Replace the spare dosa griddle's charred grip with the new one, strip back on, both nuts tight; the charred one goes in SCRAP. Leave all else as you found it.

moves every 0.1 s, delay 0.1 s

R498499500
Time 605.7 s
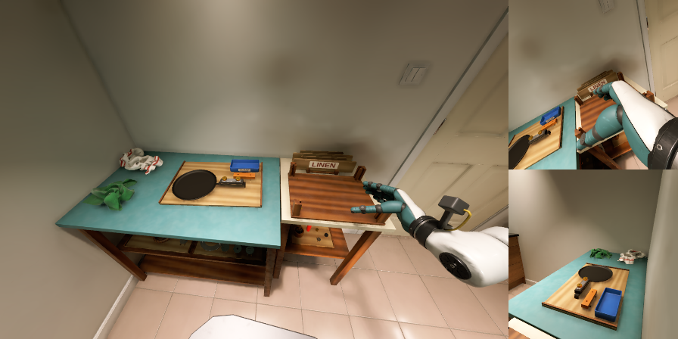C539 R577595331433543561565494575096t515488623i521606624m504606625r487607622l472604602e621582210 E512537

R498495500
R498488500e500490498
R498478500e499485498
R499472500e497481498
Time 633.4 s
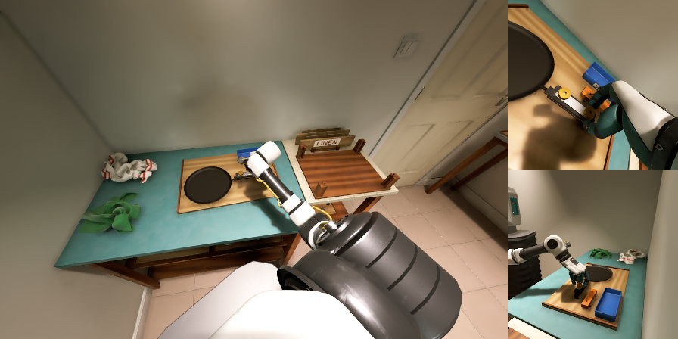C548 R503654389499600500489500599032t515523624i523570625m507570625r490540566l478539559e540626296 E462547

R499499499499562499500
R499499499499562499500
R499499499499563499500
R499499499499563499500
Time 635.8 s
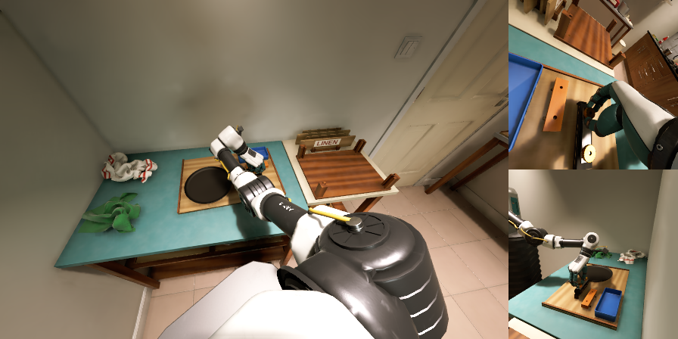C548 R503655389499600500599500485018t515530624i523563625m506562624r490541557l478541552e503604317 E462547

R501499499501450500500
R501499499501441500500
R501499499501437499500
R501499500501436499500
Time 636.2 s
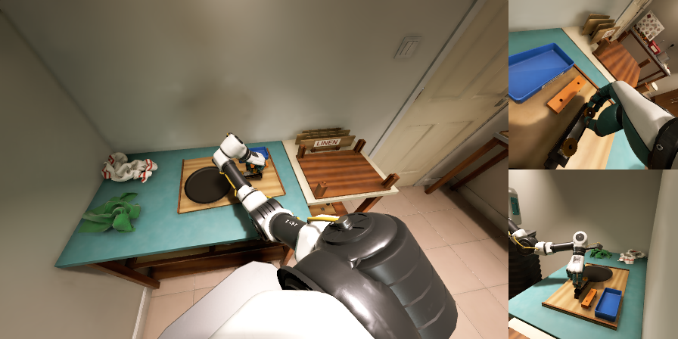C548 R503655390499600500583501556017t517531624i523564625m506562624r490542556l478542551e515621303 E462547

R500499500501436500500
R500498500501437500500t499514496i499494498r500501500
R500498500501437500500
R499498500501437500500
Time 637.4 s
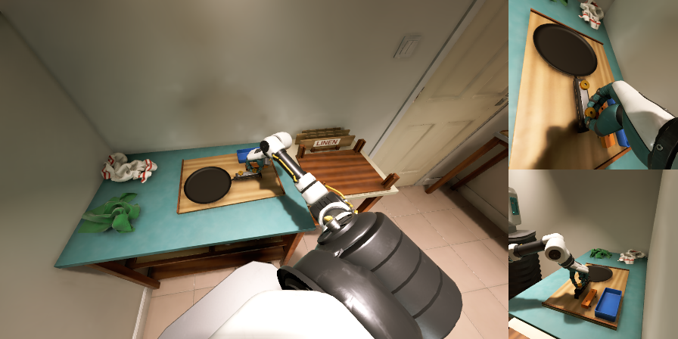C548 R502655389500600500406500533017t515531624i523563625m506563624r490543556l478542551e557613309 E462547

R498498498500450500500
R498498498500456500500
R498499497500468500500t500507498i500497499m500497499
R498499497500481500500t500501500i500501500m500501500
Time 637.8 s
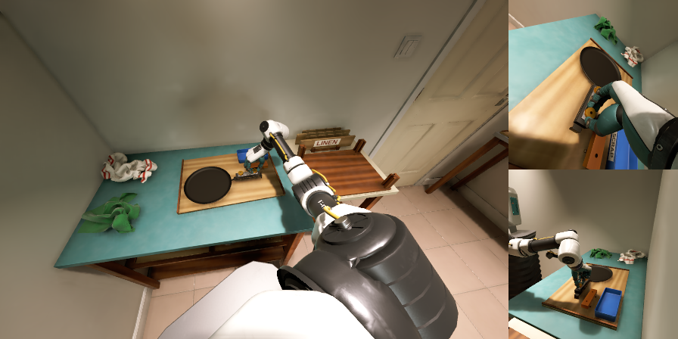C548 R502655389500600500405500467017t515530624i523563624m506562624r490543556l478542551e540605322 E462547

R499498497500493500500t500498500i500503500m500503500
R499498497500502500500t500497499i500505500m500505500
R500498498500512500500t500498499
R500498499500522499500m500503500
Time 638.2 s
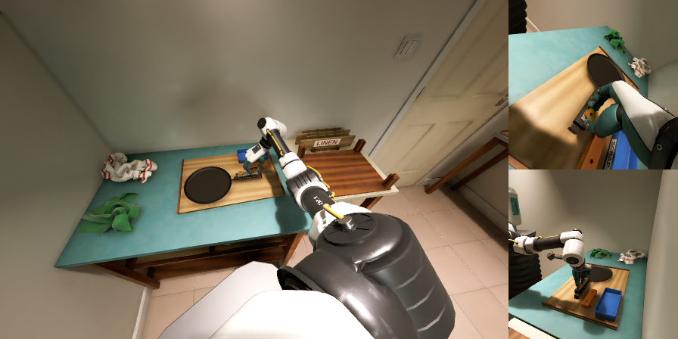C548 R502654389499600500407499464025t515526624i523567624m506566624r490543556l478542551e539604324 E462547

R501498500500534499500
R501497499500545500500
R501497498501551500500
R500497498501552500500t500499501i500501501m500501501r500498503l500498504
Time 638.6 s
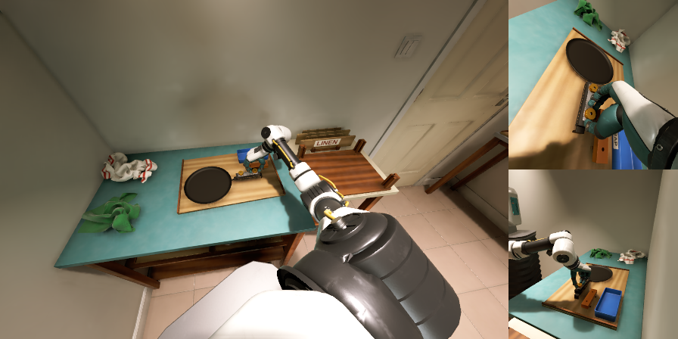C548 R502654389500600499401500510027t515526623i523568624m506568624r490543556l478542551e550609316 E462547

R499498498501552501500t500498501i500502501m500502501r500498506l500499503
R499498499500552501500r500499504l501498506
R499499499500553501500r500500502l501500503
R499499500500556500500m501501500r500500502l500500503
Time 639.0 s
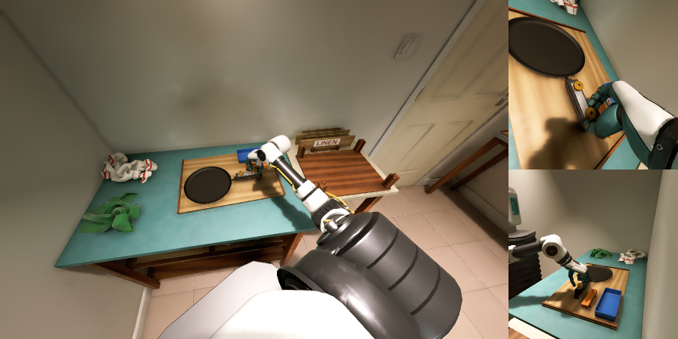C548 R502654389500600500429500570030t514524624i523570625m506570625r490541561l478540556e558616305 E462547

R499499499500559499500l500500502
R499498499500561499500i500501500r500500502
R499499499500562499500r500500502
R500499500500562499500r500500502l501500501
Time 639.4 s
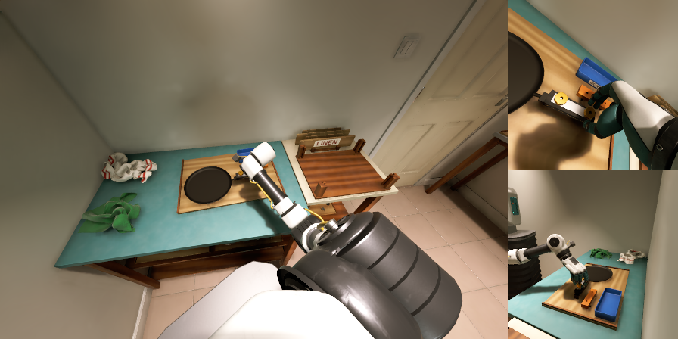C548 R503654389499600500508500600032t514524624i523570625m507570625r490541563l478540558e537627296 E462547

R500499500499562499500r500500502
R500499499499563499500
R499499499499562499500r500499501l500499501
R499498498499563499500r500499501
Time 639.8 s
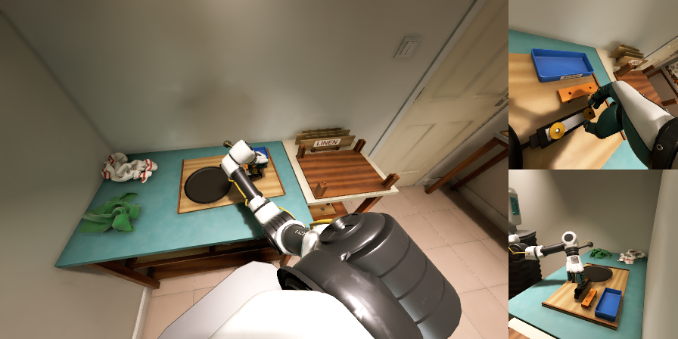C548 R503654389499600500571501570032t514524624i523571625m507570625r490541565l479540559e521625299 E462547

R499498499499562499500
R500498498499557499500t501502500i500499500
R500498498500547499500t501508498i500496499m500497499r500500499l501501499
R501498498500532500500t501503500i500499500m500499500r500501500l501500500
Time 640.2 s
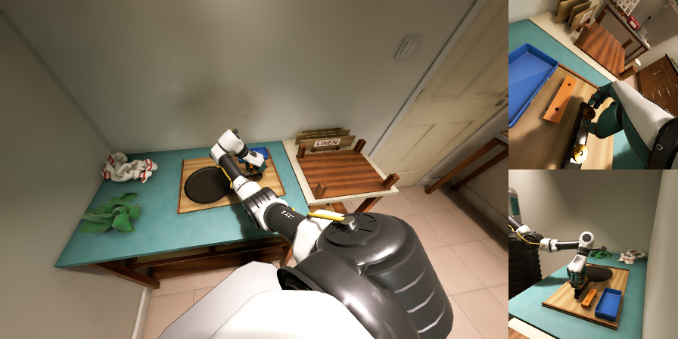C548 R503655389500600500600500500031t515525624i523570625m507570625r490540566l478539560e506611312 E462547

R500498498500516500500t501508498i500496499m499496499r500501498l500500498
Rt501512497i499495499m499494499r500500497l500500497
Rt501514496i499493498m500494498r500500497l501500497
R501498498500500500500t501510498i500497500m500497500r500500497l501501497
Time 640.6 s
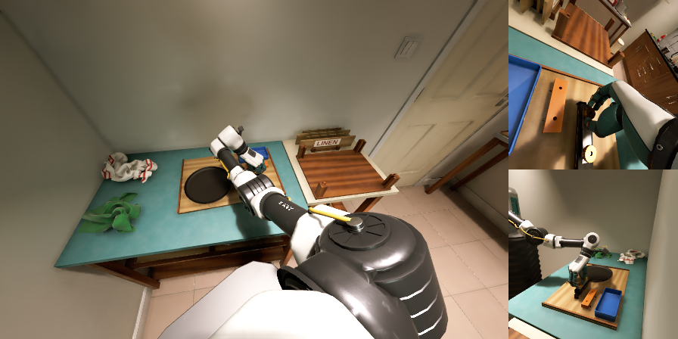C548 R503655389500600500598500480020t515530623i523565624m506565624r490540563l479539557e503603318 E462547

Rt501511497i500497499m500498499r500500497
Rl500500498
Rt501514496i499494499m500496499r500500497l500500498
Rl500500498
Rr500501497l500501498
